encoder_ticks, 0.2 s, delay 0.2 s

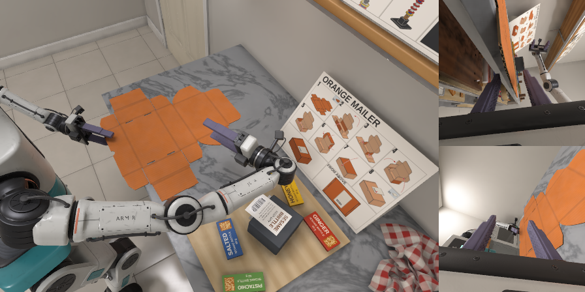R joints 64 39 -48 29 -39 109 -23, 548 -268 977, -5 99 -9, 27 -7 -96, 71. L joints 27 62 -85 106 30 37 -81, 358 75 801, 40 -92 0, 0 0 100, 50. Torso joints 315. Base. Camera 148 -666 1694, 42 39 -82, 67 -74 0
2779,2493,1502,2373,1608,3283,1781,71,2360,2750,1080,3251,2386,2469,1127,50,315,0,0,2048

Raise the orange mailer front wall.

2779,2493,1502,2373,1608,3283,1781,71,2360,2750,1080,3250,2386,2469,1127,11,315,0,0,2048
